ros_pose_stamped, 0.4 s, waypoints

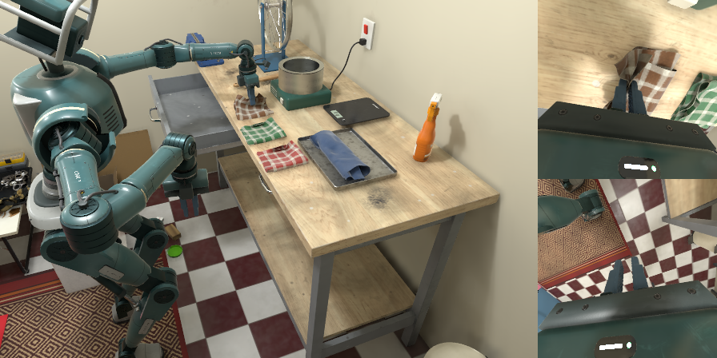R 283 -314 922, 0 0 -100, 98 -18 0, 16. L 645 263 914, 6 -6 -100, 0 -100 6, 6. Base. Camera 214 -1145 1647, 26 75 -61, 94 -34 -1
right_pose: {position: {x: 0.2834, y: -0.3144, z: 0.9223}, orientation: {x: -0.768, y: -0.641, z: 0.000, w: 0.000}}
right_gripper: {position: 0.0157}
left_pose: {position: {x: 0.6450, y: 0.2626, z: 0.9140}, orientation: {x: 0.999, y: 0.002, z: 0.032, w: 0.032}}
left_gripper: {position: 0.0063}
base: {forward: 0.0000, left: 0.0000, turn_left: 0.000}

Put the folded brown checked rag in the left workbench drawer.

right_pose: {position: {x: 0.2835, y: -0.3139, z: 0.9228}, orientation: {x: -0.768, y: -0.641, z: 0.000, w: 0.000}}
left_pose: {position: {x: 0.6364, y: 0.2636, z: 0.9492}, orientation: {x: 0.998, y: 0.004, z: 0.041, w: 0.039}}
left_gripper: {position: 0.0052}
base: {forward: 0.0001, left: -0.0001, turn_left: 0.000}
